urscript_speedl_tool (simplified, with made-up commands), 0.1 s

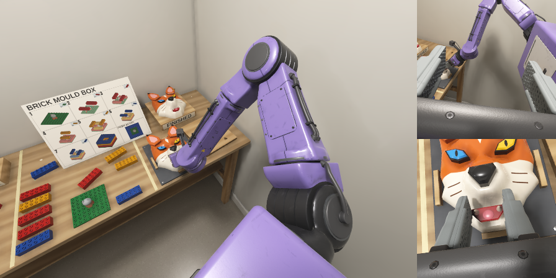R -131 604 456, -37 71 60, 85 0 53, 39. L -381 192 -61, 71 7 70, 70 1 -71, 94. Base. Head -45 48. Camera 700, 0 74 67, 100 0 0

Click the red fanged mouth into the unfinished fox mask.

right: speedl(in_tool([-0.039, 0.005, 0.034, 0.00, 0.00, 0.00]), a=5)
right: rq_move(177)
left: speedl(in_tool([0.000, 0.000, 0.000, 0.00, 0.00, 0.00]), a=5)
left: rq_move(0)
set_base([0.000, 0.000, 0.00])
set_head([0.00, 0.00])
